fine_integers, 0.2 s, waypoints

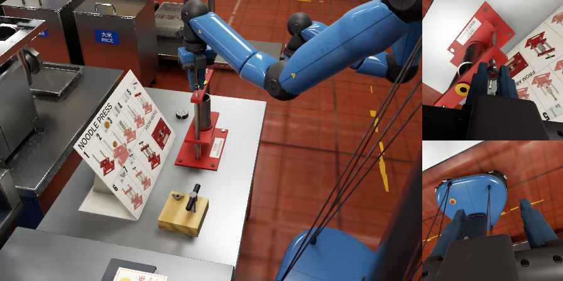R 350 -215 946, 0 0 -100, 0 -100 0, 74. L 588 25 1028, 0 0 -100, 70 71 0, 17. Base. Camera 111 1001 1698, 31 -71 -63, -91 -41 1
35039,-21460,94563,31391,55,-52,7444,58753,2451,102812,-11926,-29049,39,1673,0,0,0

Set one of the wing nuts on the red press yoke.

35044,-21473,94554,31393,56,-53,7444,58696,2415,101365,-11795,-29091,42,0,-5,-3,2
